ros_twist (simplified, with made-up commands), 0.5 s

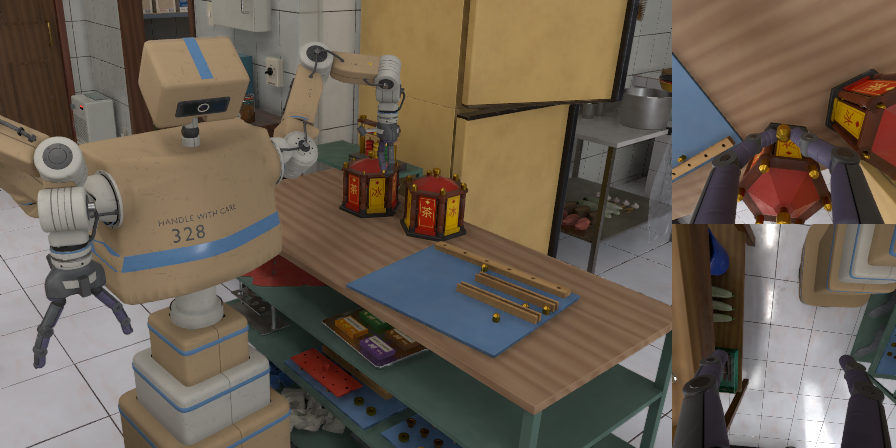R 289 -372 189, 0 0 -100, 0 100 0, 126, tips 0 -74 146, 0 74 147. L -8 659 196, 1 -1 -100, -89 45 -1, 12, tips 0 14 145, 0 -14 145. Base. Camera 1250 -705 790, -68 63 -38, 68 74 1

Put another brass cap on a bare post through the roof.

right_twist: {linear: {x: 0.000, y: 0.000, z: 0.000}, angular: {x: 0.00, y: 0.00, z: 0.00}}
right_gripper: {position: 0.126}
right_thumb: {thumb_x: 0.000, thumb_y: 0.000, thumb_z: 0.000}
right_index: {index_x: 0.000, index_y: 0.000, index_z: 0.000}
left_twist: {linear: {x: -0.208, y: 0.098, z: -0.006}, angular: {x: 0.00, y: 0.00, z: 0.00}}
left_gripper: {position: 0.000}
left_thumb: {thumb_x: 0.000, thumb_y: 0.000, thumb_z: 0.000}
left_index: {index_x: 0.000, index_y: 0.000, index_z: 0.000}
cmd_vel: {linear: {x: 0.000, y: 0.000}, angular: {z: 0.000}}
